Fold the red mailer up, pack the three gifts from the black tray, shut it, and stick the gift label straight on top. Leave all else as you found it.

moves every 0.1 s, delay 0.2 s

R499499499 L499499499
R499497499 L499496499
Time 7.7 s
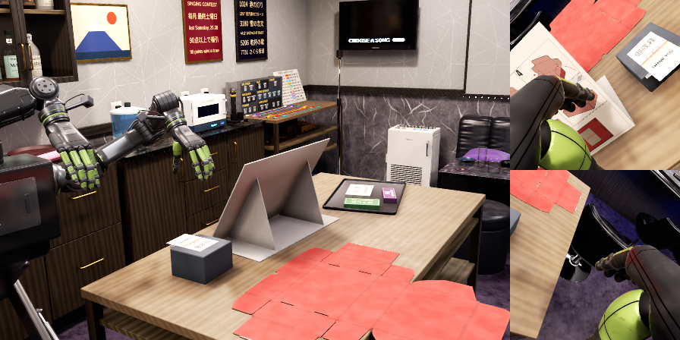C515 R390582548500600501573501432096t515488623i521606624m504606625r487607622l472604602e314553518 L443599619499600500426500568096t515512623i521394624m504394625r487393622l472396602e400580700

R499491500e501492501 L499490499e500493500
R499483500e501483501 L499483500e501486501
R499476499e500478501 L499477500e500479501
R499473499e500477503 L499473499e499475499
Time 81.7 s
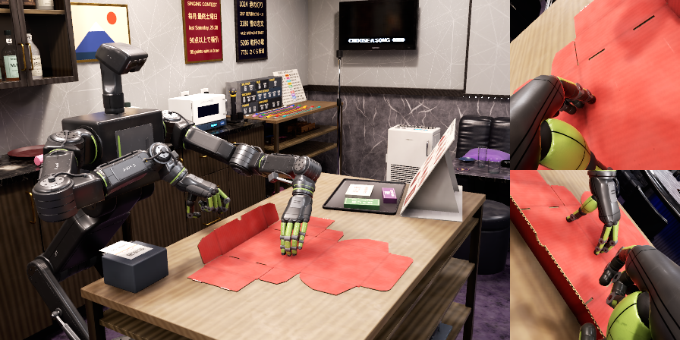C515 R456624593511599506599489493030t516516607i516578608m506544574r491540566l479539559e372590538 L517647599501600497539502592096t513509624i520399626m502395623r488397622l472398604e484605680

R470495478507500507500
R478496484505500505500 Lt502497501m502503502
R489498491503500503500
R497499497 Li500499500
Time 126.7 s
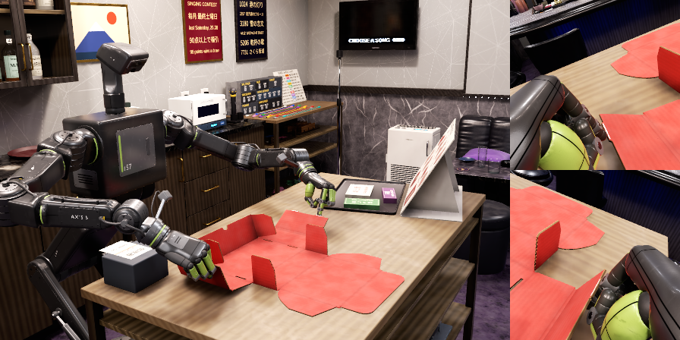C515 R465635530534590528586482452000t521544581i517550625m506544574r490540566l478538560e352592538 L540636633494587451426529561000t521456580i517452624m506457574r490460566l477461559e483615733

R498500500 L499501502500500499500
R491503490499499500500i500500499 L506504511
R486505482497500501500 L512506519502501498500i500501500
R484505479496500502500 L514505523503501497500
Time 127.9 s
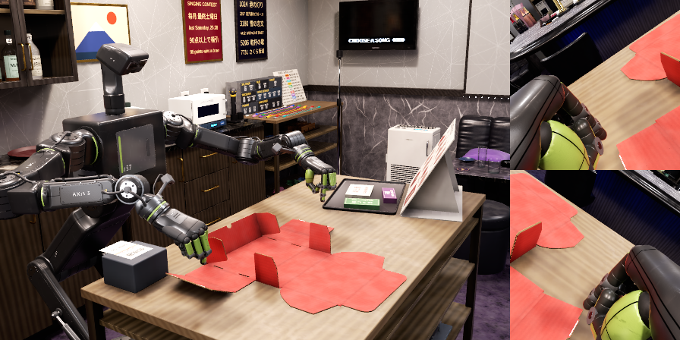C515 R462623527525597507588481456000t521544581i517548625m506544574r490540566l478538560e353588537 L542624636509594466431531566000t521456580i517452625m506457574r490460566l477461559e486608732

R500497502499500500500i500498500
Ri500499500
Ri500501500
R505501502501500499500 L501502502
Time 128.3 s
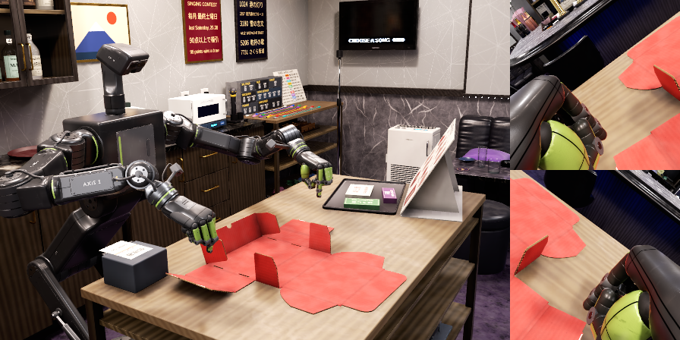C515 R465619530523597504588481456000t521544581i517547624m506544574r490540566l478538560e356587537 L539620632512594468432531566000t521456580i517452625m506457574r490460566l477461559e487607730

R514503505503500499500i500501500 L504508505501500500500
R525506508505500498500 L507514509501500499500
R535508510507501497500i500502501e532507504 L510520512501501498500
R540510512507501497500e536507506 L511523514502501498500
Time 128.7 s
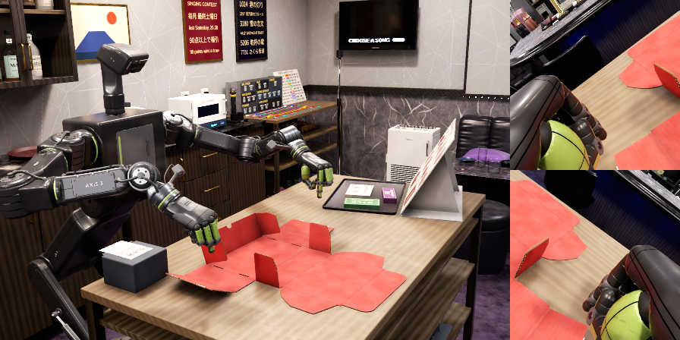C515 R467620531524597506588481456000t521544581i518546624m506544574r490540566l478538560e359588537 L540622633512594469432531567000t521456580i517452625m506457574r490460566l477461559e487608730

R541513513507500496500e536509508 L511526514502501498500
R533520513506500497500 L508527511
R521528512503501498500 L504527506501500499500
R512532511 L500524502
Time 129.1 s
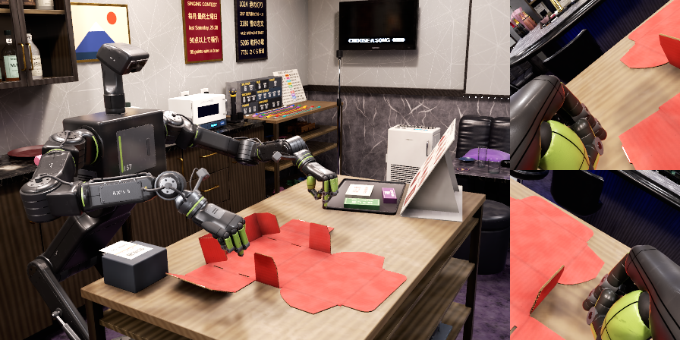C515 R485625535529594516587482454000t521544581i518547624m506544574r490540566l478538560e374591539 L545632638514595471434531568000t521456580i517452625m506457574r490460566l477461559e485610733

R507533509 L499520500
R504529508500500499500 L498516500
R503522506 L498512500
R502516504 L499509500
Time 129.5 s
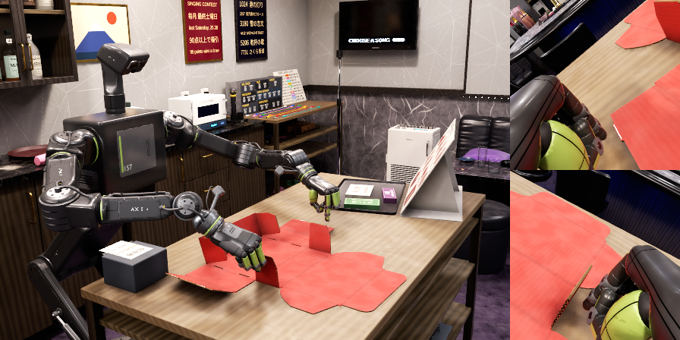C515 R492639539530594519586482452000t521544581i518548625m506544574r490540566l478538560e380598542 L547643640515595472434531569000t521456580i517452625m506457574r490460566l477461559e483614734

R501512503 L499508500
R501508504 L497505498
R502503505 L495504495
R504503508i499501500 L493504491e501501496
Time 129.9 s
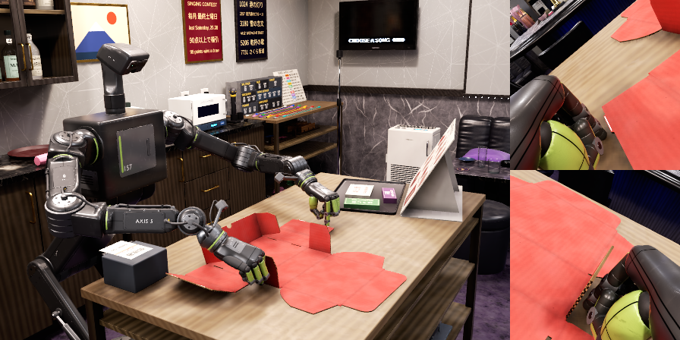C515 R494647541531593519586481452000t521544581i518547624m506544574r490540566l478538560e382602543 L547647640515595471434531568000t521456580i517452624m506457574r490460566l477461559e482616733

R505503508 L492504491
R504503507 L493504493499500502500
L494504494496501505500
Ri499503501 L495504494493501508500
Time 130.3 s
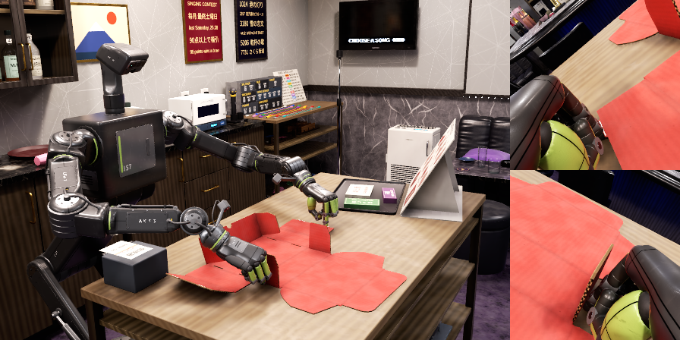C515 R495647543531593518586481452000t521544581i518545624m506544574r490540566l478538560e383603544 L545647638516595472434531568000t521456580i517452625m506457574r490460566l477461559e482616733

L495504494491501511500i500501500
L495504495490501511500
Ri499504501 L495503495490501510500
L496500495492501508500
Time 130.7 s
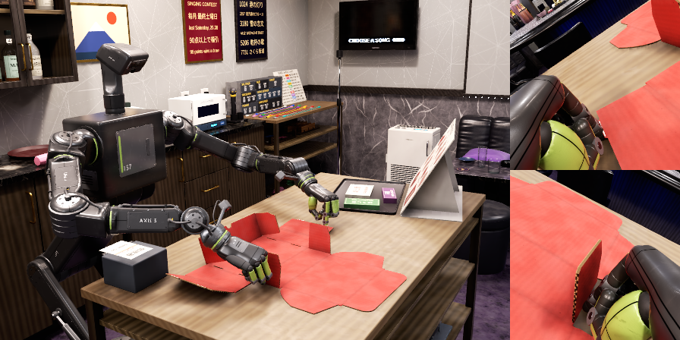C515 R496647543531593518585481452000t521544581i518545624m506544574r490540566l478538560e384603544 L545647638507593464431531565000t521456580i517452624m506457574r490460566l477461559e482616733

L496496495495501506500i500498501
L495490495496501505500i500498501
Ri499505502 L495486495497501503500i500497501
L495484494498500502500i499496501
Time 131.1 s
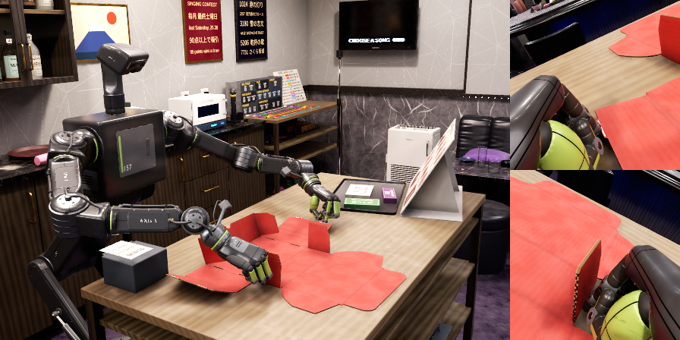C515 R496647543531593518585481452000t521544581i518545623m506544574r490540566l478538560e384603544 L545647637496589454427529562000t521456580i518455624m506457574r490460566l477461559e482616733

Ri499505502 L494483492499500501500
Ri499506502 L492483490
L490484487
L490486486
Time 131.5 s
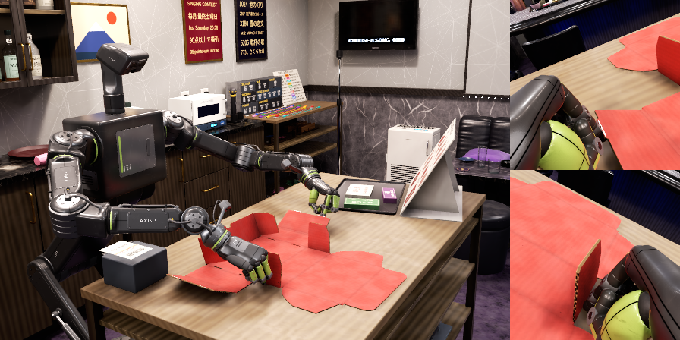C515 R496647543531593518586481452000t521544581i517547624m506544574r490540566l478538560e384603544 L543640635493587451426528561000t521457580i518455624m506457574r490460566l477461559e483615733

Ri499506502 L489489485501500499500
L490492487i499495502
L492495489
R499502502 L496499495501501500500i499495502
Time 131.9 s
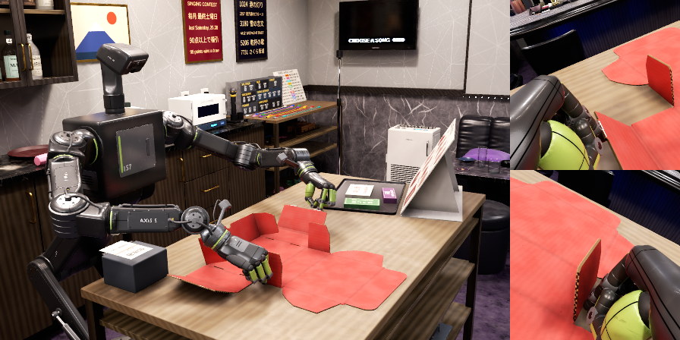C515 R496647543531593518586481452000t521544581i517548625m506544574r490540566l478538560e384603544 L539635631494587451427529561000t521457580i518455624m506457574r490460566l477461559e484614731

R496499497i499504501 L502502504i499495502
R493494492 L508503513501500499500
R492488491e493491495 L510504517
R492478492i500501500e494486494 L510503517501500498500i500499500
